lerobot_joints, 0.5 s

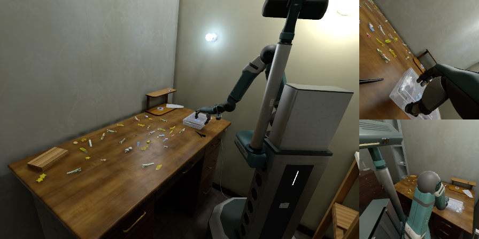R joints -46 17 142 -37 -11, 385 348 806, 34 18 -93, 53 78 34, 59, tips 15 10 125, 21 84 125, 4 84 125. Torso joints 484. Base. Camera -823 637 1342, 91 -10 -41, -8 -99 8
{"j1.pos": -46.0, "j2.pos": 17.4, "j3.pos": 141.8, "j4.pos": -36.9, "j5.pos": -11.4, "grip.pos": 62, "thumb_x.pos": 15.3, "thumb_y.pos": 9.8, "thumb_z.pos": 124.8, "index_x.pos": 21.2, "index_y.pos": 83.8, "index_z.pos": 125.4, "middle_x.pos": 4.1, "middle_y.pos": 84.1, "middle_z.pos": 125.4, "t1.pos": 484.4, "forward.pos": 0.0, "left.pos": 0.0, "turn_left.pos": 0.0}

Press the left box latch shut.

{"j1.pos": -46.0, "j2.pos": 20.8, "j3.pos": 141.0, "j4.pos": -39.5, "j5.pos": -11.4, "grip.pos": 62, "thumb_x.pos": 15.4, "thumb_y.pos": 9.4, "thumb_z.pos": 124.9, "index_x.pos": 21.2, "index_y.pos": 84.0, "index_z.pos": 125.4, "middle_x.pos": 4.1, "middle_y.pos": 84.3, "middle_z.pos": 125.4, "t1.pos": 484.4, "forward.pos": 0.0, "left.pos": 0.0, "turn_left.pos": 0.0}
